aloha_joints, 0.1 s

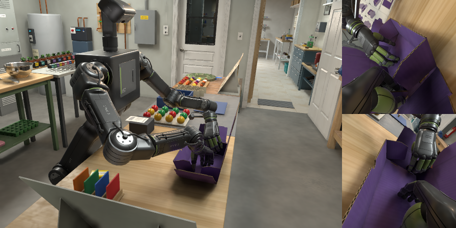R joints 53 36 -75 95 74 -49 -23, 445 -53 17, 1 1 -100, 28 96 1, 78, tips 13 0 124, 21 92 126, 5 93 125, -13 94 122, -27 94 107. L joints 31 33 -41 95 68 -62 -68, 487 110 27, 38 -3 -92, 6 100 -1, 0, tips 14 -41 124, 21 -52 126, 4 -52 124, -12 -52 120, -27 -51 109. Torso joints 445. Base. Camera 594 -1028 617, -26 90 -34, 96 29 3
[0.549, 0.584, -0.712, 1.662, 1.181, -1.079, -1.185, 0.00, 0.014, -0.041, 0.124, 0.021, -0.052, 0.126, 0.004, -0.052, 0.124, -0.012, -0.052, 0.120, -0.027, -0.051, 0.109, 0.926, 0.634, -1.311, 1.659, 1.292, -0.858, -0.409, 0.81, 0.013, 0.000, 0.124, 0.021, 0.092, 0.126, 0.005, 0.093, 0.125, -0.013, 0.094, 0.122, -0.027, 0.094, 0.107, 0.445, 0.000, 0.000, 0.000]

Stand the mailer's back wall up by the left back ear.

[0.543, 0.570, -0.717, 1.608, 1.187, -1.061, -1.220, 0.00, 0.020, -0.076, 0.106, 0.019, -0.031, 0.116, 0.004, -0.044, 0.120, -0.012, -0.050, 0.120, -0.027, -0.049, 0.109, 0.911, 0.629, -1.318, 1.635, 1.294, -0.848, -0.423, 0.78, 0.015, 0.003, 0.125, 0.021, 0.092, 0.126, 0.004, 0.092, 0.126, -0.013, 0.093, 0.122, -0.028, 0.095, 0.107, 0.445, 0.000, 0.000, 0.000]
